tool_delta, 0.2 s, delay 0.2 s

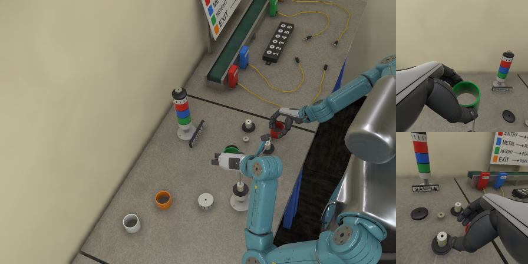R 163 1458 1105, -49 84 -25, -45 0 89, 37, tips 15 21 125, 21 72 125, 4 73 126. L -15 1237 837, 3 79 61, 100 1 -6, 52, tips 15 -13 124, 21 -81 125, 4 -81 125. Base. Camera 1554, -8 79 61, 100 10 0

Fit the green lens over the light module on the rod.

R500500500500500500501t500500500i500501501m500500500 L486524533499499500485t501489499i500507499m500504499 B500500500
